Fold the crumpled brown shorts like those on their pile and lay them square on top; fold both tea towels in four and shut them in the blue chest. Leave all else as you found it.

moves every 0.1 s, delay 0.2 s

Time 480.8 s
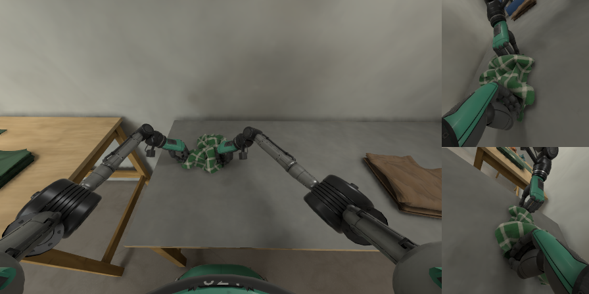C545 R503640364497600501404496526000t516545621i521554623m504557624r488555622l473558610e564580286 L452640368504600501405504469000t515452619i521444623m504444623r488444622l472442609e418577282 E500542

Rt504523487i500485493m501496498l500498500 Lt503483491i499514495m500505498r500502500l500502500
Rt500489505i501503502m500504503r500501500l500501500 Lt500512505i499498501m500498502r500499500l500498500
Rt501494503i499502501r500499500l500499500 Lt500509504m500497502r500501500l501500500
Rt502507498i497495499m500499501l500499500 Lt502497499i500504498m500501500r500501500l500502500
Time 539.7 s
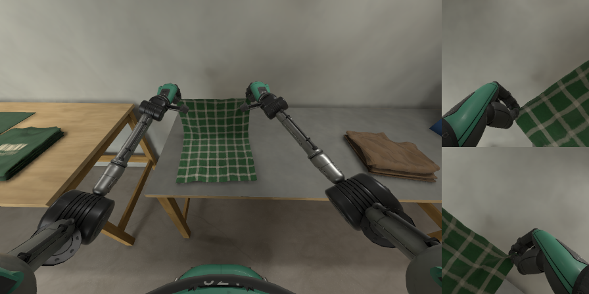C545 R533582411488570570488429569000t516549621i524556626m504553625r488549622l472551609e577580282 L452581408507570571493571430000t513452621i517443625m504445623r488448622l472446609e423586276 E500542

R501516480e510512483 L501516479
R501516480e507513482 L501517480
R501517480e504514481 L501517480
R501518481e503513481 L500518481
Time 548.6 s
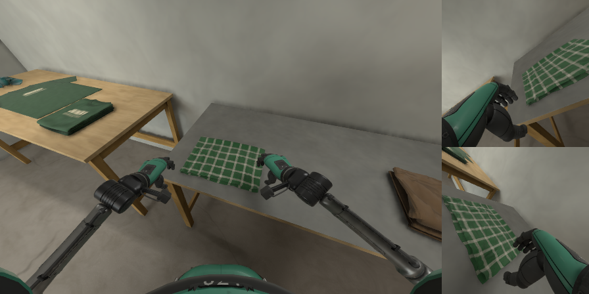C545 R541616332493595530476469592056t515511625i521582625m504582625r487583622l472585609e607586231 L451616328505595531484532406056t515489625i521418625m504418626r488417622l473415609e402592218 E500542

B507440577
B506442573
B506445568
B505450563
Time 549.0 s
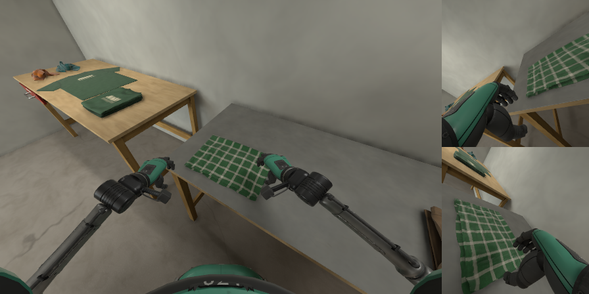C545 R541616332493595530476469592056t515511625i521582625m504582625r487583622l472585609e606586231 L451616328505595531484532406056t515489625i521418625m504418626r488417622l473415609e401592218 E500542

B504456556
B503463547
B503470538
B502478528
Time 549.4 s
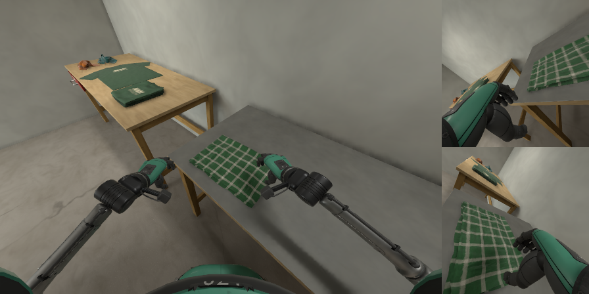C545 R540617332493595530477469592056t515511625i521582625m504582625r487583622l472585609e606586230 L450616328505595531484531406056t515489625i521418625m504418626r488417622l473415609e401592218 E500542

B501486518
B500494508
R498499499500500500500
hold
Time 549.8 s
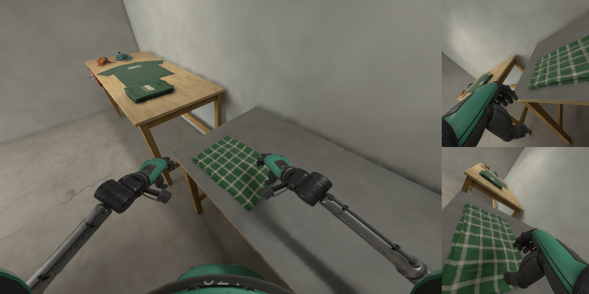C545 R541617332493595530477469592056t515511625i521582625m504582625r487583622l472585609e606586230 L450616328505595531484531406056t515489625i521418625m504418626r488417622l473415609e401592217 E500542

hold
hold
hold
R502500506499499500500t500499500i500501500m500501500r500501500l500501500 L509500501499497499500t500501500i500499500m500499500r500499500l500499500
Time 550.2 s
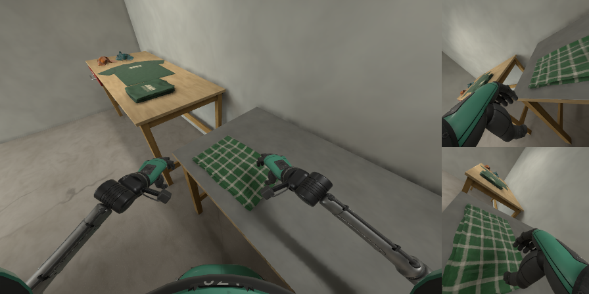C545 R541616332493595530476469592056t515511625i521582625m504582625r487583622l472585609e607586230 L451616328505595531484531406056t515489625i521418625m504418626r488417622l473415609e402592217 E500542

R502500514498497500500 L517500503498494499500
R504500523496495500500 L529500506497491498500
R506500530495494501500 L537500508496488497500
R507500533494494501500 L542501509496486496500
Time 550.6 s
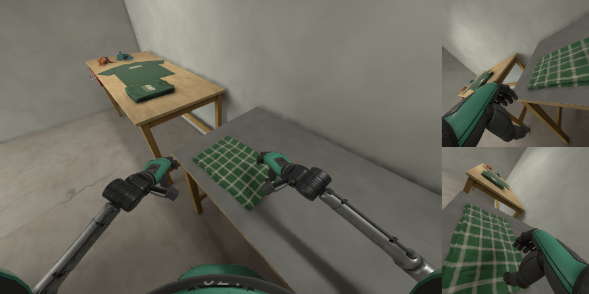C545 R542617337492596527473472592058t515511625i521583625m504583625r487583622l472586609e607585236 L457616329505596529491529405057t515489625i521417625m504417626r488417622l473414609e410597221 E500542

R506500533494493501500 L543501509496486496500
R504501532494493501500 L541501509495485496500e548513524
R503501531494493501500 L540501509495485496500e537507531
R501501530494493501500 L538501510495485496500e526502537
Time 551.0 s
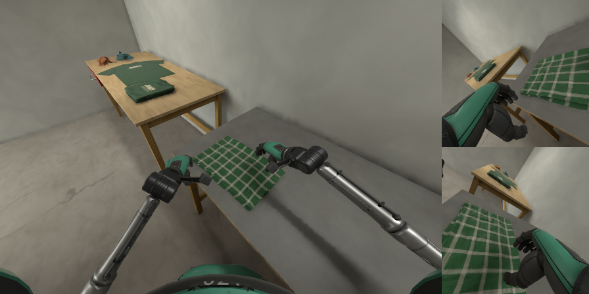C545 R544617349488598518465479591058t515511625i521583625m504583625r487583622l472586609e606582249 L474617333505597524512523403057t515489625i521417625m504417626r488417622l473414609e431605229 E500542

R499502529494492501500 L535502511495485496500e521498539
R497503526494492501500 L532502513495484496500e520495540
R496503524494493501500 L530503513495484496500e520492538
R493503521494493501500 L528503513495484496500e522491535
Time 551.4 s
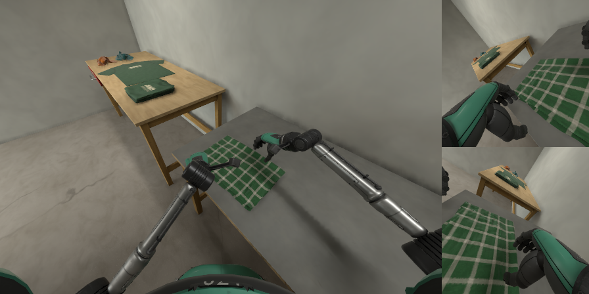C545 R543618361486599507455487588058t515511625i521583625m504583625r487583622l472586609e601580262 L489618337506598518534515407057t515489625i521417625m504417626r488417622l473414609e441605245 E500542

R491504519495492501500 L525504514496485496500e524489530
R489508516495490500500 L523507515497488496500e523490523
R488512515496487500500 L521511515498490496500e518490519
R487518515497485500500 L519518514499492496500e511490520
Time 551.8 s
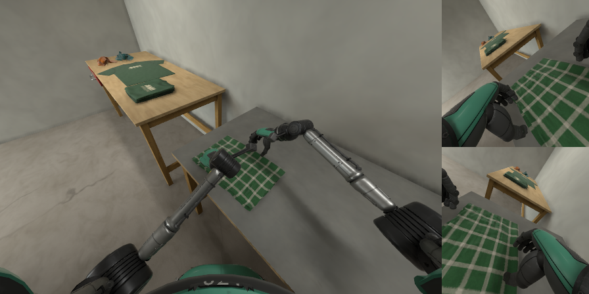C545 R540620368484599497445494583058t515511625i521583625m504583625r487583622l472586609e593579272 L499620342508599514553507416057t515489625i521417625m504417626r488417622l473414609e450601257 E500542

R488523514497484500500 L517523513499492497500e505490521
R490522511498487500500 L512522510499494497500e502491518
R493517508499490500500 L508516507500495498500e500492514
R497509504 L504508504e499495508
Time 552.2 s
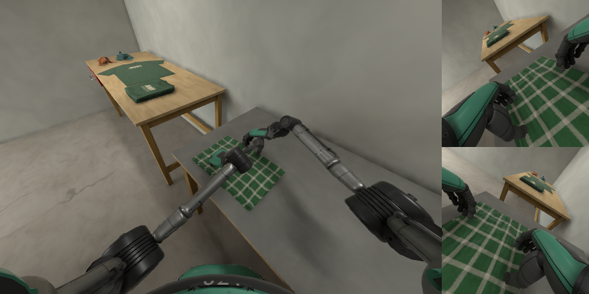C545 R535628373485598489429497570058t515511625i521583625m504583625r487583622l472586609e582576282 L507628348511599513563503422057t515489625i521417625m504417626r488417622l473414609e454597265 E500542

hold
hold
hold
R500506500500500500500 L500506499e496499503
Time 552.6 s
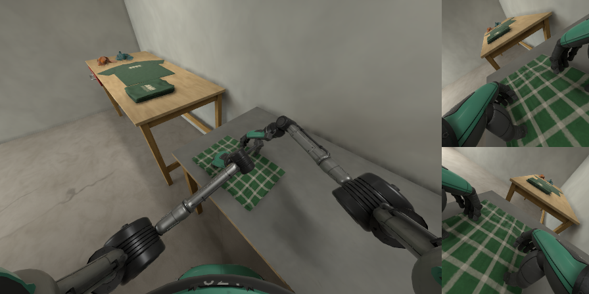C545 R534630375486598489426497567058t515511625i521583625m504583625r487583622l472586609e579576285 L508630349511598514564503424057t515489625i521417625m504417626r488417622l473414609e453596267 E500542

R499513501 L500513500500499500500e494497505
R498516501501500501500 L500516500e496498504
R498515501 L500515500501499500500
R500512500501500501500 L500512499
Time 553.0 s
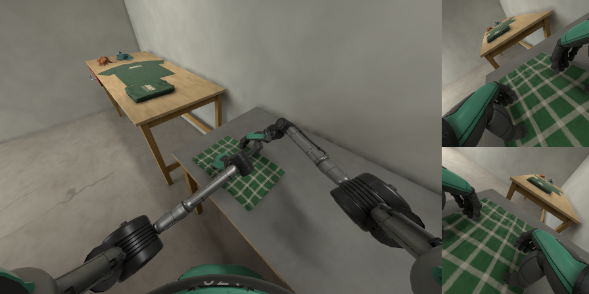C545 R534634375486598489426496567058t515511625i521583625m504583625r487583622l472586609e577576285 L508634349511598514565503424057t515489625i521417625m504417626r488417622l473414609e452595269 E500542

R500508500 L500508499
R500506500 L500505500
R500506500 L500505500
hold
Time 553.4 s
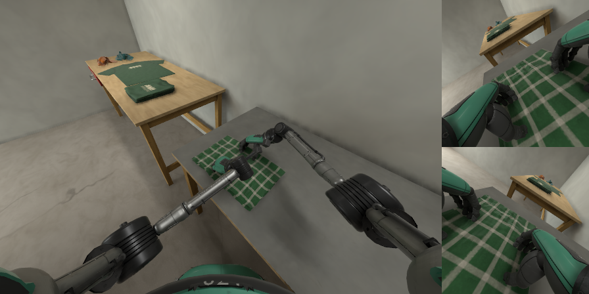C545 R534639375485598490426495567058t515511625i521583625m504583625r487583622l472586609e575577285 L508638349511598515565504424057t515489625i521417625m504417626r488417622l473414609e452595268 E500542

L500503499
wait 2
R500503500 Lt500501500
Rt500502500i500498500m500498500r500498500l500498500 Lt500499500i500502500m500502500r500502500l500502500
Rt500508499i500496500r500494500l500494500 L500504500t500493500i500504500r500506500l500507500
Rt501517498i500491499m500496499 Lt501486498i500507499m500504499
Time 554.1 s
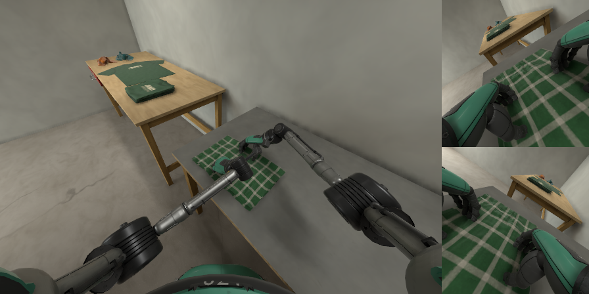C545 R534639376485598490426495567058t515510625i521583625m504583625r487583622l472585609e574577286 L508639349511598515565504424057t515489624i521418625m504417626r488417622l473414609e452595268 E500542

Rt501523497i500489499m500494499r500495500l500495500 Lt501480497i500509499m500506499r500505500
R500503500i500491499m500493499r500495500l500496500 Lt501481497i500509499m500507499r500504500l500503500
Rt500507499m500494500r500493500l500494500 Lt500491499m500506500r500506500l500505500
Rt500499500i500497500m500494500r500492500l500493500 L500502499t500499501m500505500r500507500l500507500
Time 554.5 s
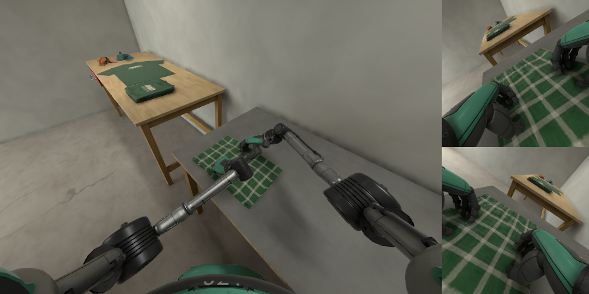C545 R534639376485598490426495567029t516530622i521572624m504577624r488577622l472578609e574577286 L508639349511598515565504424032t516472622i521427624m504422625r488423622l473421609e452595268 E500542

Rt499496502i500499501r500493500l500494500 Lt499517503i500492501m500497501r500496500l500495500
Rt499496502l500496500 Lt499514502i500494501m500498501r500496500l500496500
Rt499495502i500502501m500500501r500499500l501500500 Lt499512501i500495501m500497501r500494500l500495500
Rt499491501i500505500m500503501r500505500l500505500 Lt499509501r500498500
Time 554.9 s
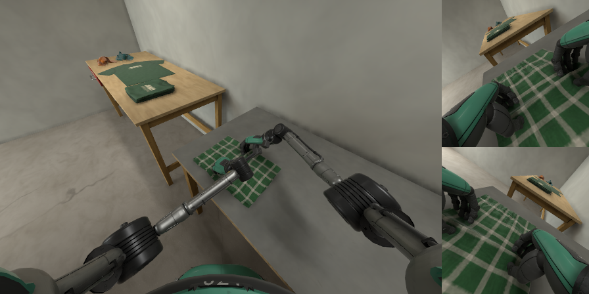C545 R534639376485598491426495567027t516529623i521569625m504572624r488569622l472571609e574577285 L508639349511598515565504424038t516477624i521424625m504423625r488423622l472421610e452595268 E500542

Rt499488501i500507500m500505501r500508500l500509500 Lt499508501r499500500
Rt499488501m500505501r500508500 Lt499507501r500501500
Rt499490500m500505500r500504500 Lt499506500
Rt499491500m500504500 Lt499506500
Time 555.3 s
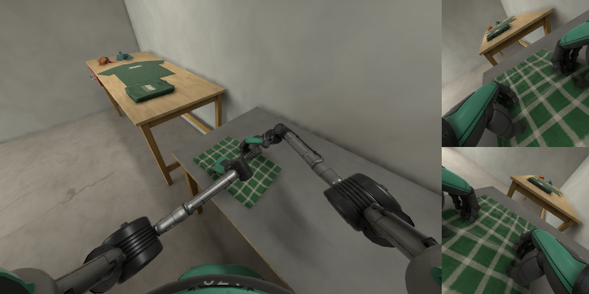C545 R534639376485598491426495567039t516522624i521576625m504575625r488576622l472578610e574577286 L508639349511598515565504425044t516482624i521423625m504423625r487422622l472420609e452595268 E500542

Rt499492500
Rt499498500i500498500m500499500r500498500l500498500 Lt499500500i500502500m500502500r500502500l500501500
Rt500507500i500497500r500495500l500495500 Lt500491499i500505499m500503499r500506500l500506500
Rt501518498i500492499m500496500 Lt501479496i499511498m500506498r500506500
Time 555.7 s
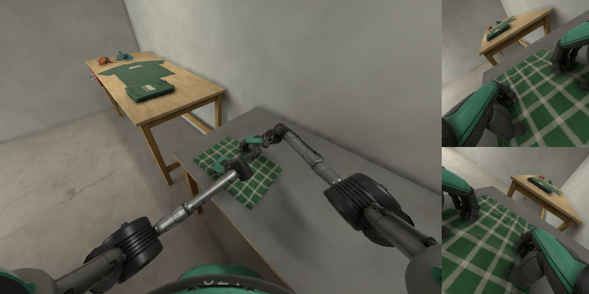C545 R534639376485598490426495567046t515517624i521576625m504578625r488577622l472579609e574577286 L508639349511598515565504425046t515484624i521424625m504423625r488423622l472420609e452595268 E500542

Rt502528494i500487498m500493499 Lt502470493i499514497m500508498r500505500l500505500
Rt502528491i500486497m500491498r500497500l500497500 Lt502475493i500513498m500508499r500505500l500504500
Rt501516495m500491499r500495500l500495500 Lt501489497m500507500r500507500l500506500
Rt499500501i500497500r500494500l500493500 Lt499502502i500502500r500508500l500507500
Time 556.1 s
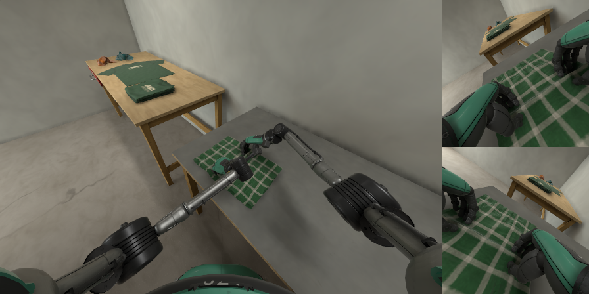C545 R534639375485598491426495567011t517542619i521563623m504572624r488572621l472574609e574577285 L508639349511598515565504424008t517458619i520438623m504431623r488428621l472427610e452595268 E500542

Rt499494504i500500501m500498501l500495500 Lt499506503r500505500
Rt499488504i500503501m500502501r500499500l501500500 Lt499511504i500496501m500498501r500501500l500499500
Rt499483504i500508501m500504501r500503500l501504500 Lt499516504i500491502m500495501r500496500l500495500
Rt499483503i500508501m500504501r500504500l500505500 Lt499515503i500490502m500494501r500495500l500494500
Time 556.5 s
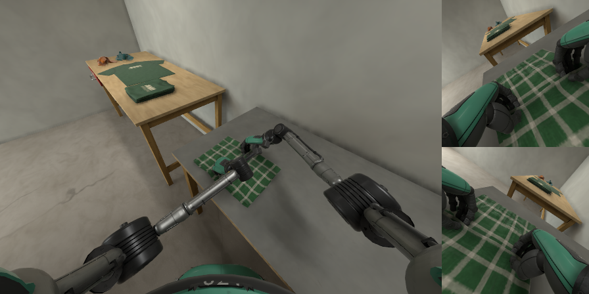C545 R534639376485598491426495567009t516540621i521562624m504566624r488567621l472568609e574577285 L508639349511598515565504424009t516462621i521439623m504435624r488434621l472433610e452595268 E500542

Rt499488502i500506501m500504501 L500502500m500494502r500495500
Rt499493502m500504502r500503500 Lt499507502r499496501
Rt499500501m500502501r500496500l500496500 Lt499501501r499501501l500503500
Rt500508499i500497500m500499500r500495500l500495500 Lt500494499i500503499m499500500r500505500l500505500
